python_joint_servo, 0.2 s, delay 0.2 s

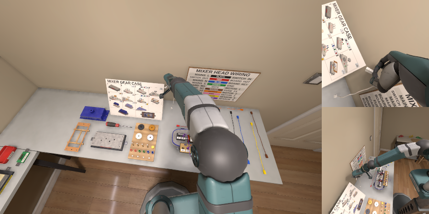R joints -88 49 74 7 -15, 76 755 328, 16 23 -96, -18 96 21, 0, tips 18 41 107, 20 51 108, 7 45 62. Torso joints 813. Base. Head 82 58. Camera -49 241 931, 7 52 -85, 99 -14 0
arm.servo_j([-1.544, 0.861, 1.287, 0.120, -0.261])
arm.gripper.move(0.000)
arm.move_thumb(0.018, 0.041, 0.107)
arm.move_index(0.020, 0.051, 0.108)
arm.move_middle(0.007, 0.045, 0.062)
torso.move(0.813)
base.move(0.000, 0.000, 0.000)
head.move(1.431, 1.014)

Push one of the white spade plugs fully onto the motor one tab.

arm.servo_j([-1.543, 0.863, 1.284, 0.121, -0.261])
arm.move_thumb(0.019, 0.055, 0.097)
arm.move_index(0.021, 0.039, 0.099)
arm.move_middle(0.007, 0.046, 0.062)
base.move(-0.120, 0.010, -0.165)
